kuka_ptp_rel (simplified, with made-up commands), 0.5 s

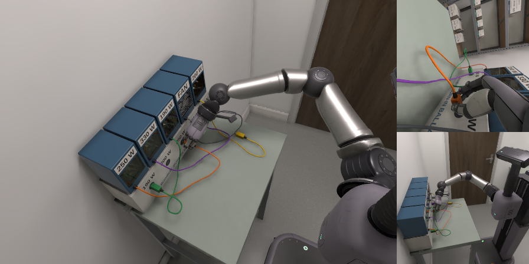R joints 119 49 63 87 -36 -44 -83, 580 -93 927, 46 15 -87, -5 99 14, 12, tips 12 26 105, 20 51 106, 6 51 106, -8 37 46. Torso joints 622. Base. Camera 248 286 1579, 39 -51 -77, -87 -47 -13

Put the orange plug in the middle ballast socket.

PTP_REL {A1 -0.83, A2 -0.87, A3 0.38, A4 -1.89, A5 0.62, A6 -0.60, A7 -0.95}
GRIP(0.0)
SET_thumb({thumb_x -0.9, thumb_y 3.3, thumb_z -1.4})
SET_middle({middle_x -0.3, middle_y -0.6, middle_z -0.9})
